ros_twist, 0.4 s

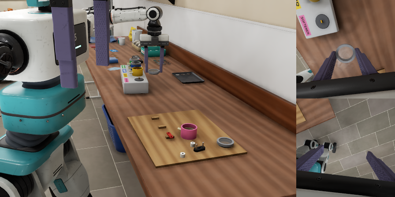R 357 -362 391, 0 0 -100, 0 -100 0, 128. L 278 548 144, 1 -1 -100, 96 29 0, 56. Base. Camera 574 -839 531, -21 91 -35, 97 23 1

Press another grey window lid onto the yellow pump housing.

right_twist: {linear: {x: 0.000, y: 0.000, z: 0.000}, angular: {x: 0.00, y: 0.00, z: 0.00}}
right_gripper: {position: 0.128}
left_twist: {linear: {x: -0.145, y: 0.192, z: 0.025}, angular: {x: -0.01, y: 0.01, z: 0.11}}
left_gripper: {position: 0.046}
cmd_vel: {linear: {x: 0.000, y: 0.000}, angular: {z: 0.000}}
